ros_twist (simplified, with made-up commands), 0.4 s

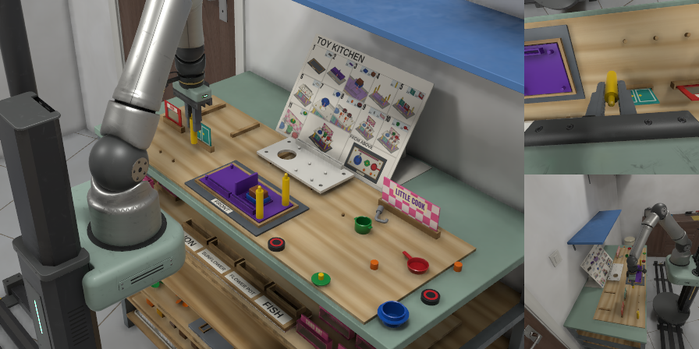R 417 296 119, 0 0 -100, 0 100 0, 17. Base. Camera -540 -1154 1094, 53 65 -55, 77 -64 0

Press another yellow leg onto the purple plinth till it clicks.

twist: {linear: {x: 0.076, y: -0.234, z: -0.015}, angular: {x: 0.01, y: 0.00, z: 0.02}}
gripper: {position: 0.000}
cmd_vel: {linear: {x: 0.000, y: 0.000}, angular: {z: 0.000}}
